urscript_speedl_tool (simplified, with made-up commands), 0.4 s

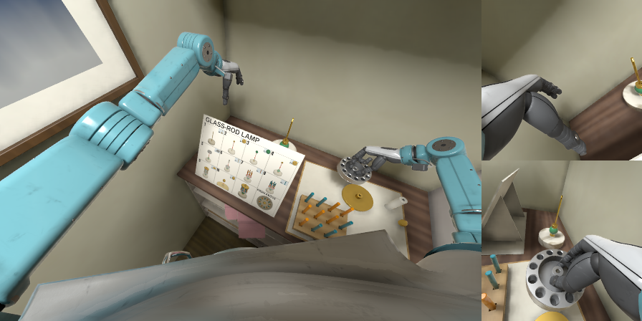R 442 526 329, -37 91 -18, -42 0 91, 7, tips 15 31 124, 17 61 125, 7 45 63. L -29 346 557, 10 99 12, -47 15 -87, 96, tips 15 12 123, 21 -106 124, 4 -106 125. Base. Camera 701, 0 82 57, 100 0 0

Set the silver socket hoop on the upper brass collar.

right: speedl(in_tool([0.106, 0.201, -0.071, -0.04, 0.01, 0.09]), a=5)
right: rq_move(255)
right: set_thumb([0.000, 0.000, 0.000])
right: set_index([0.000, 0.000, 0.000])
right: set_middle([0.000, 0.000, 0.000])
left: speedl(in_tool([0.000, 0.000, 0.000, 0.00, 0.00, 0.00]), a=5)
left: rq_move(0)
left: set_thumb([0.000, 0.000, 0.000])
left: set_index([0.000, 0.000, 0.000])
left: set_middle([0.000, 0.000, 0.000])
set_base([0.000, 0.000, 0.000])
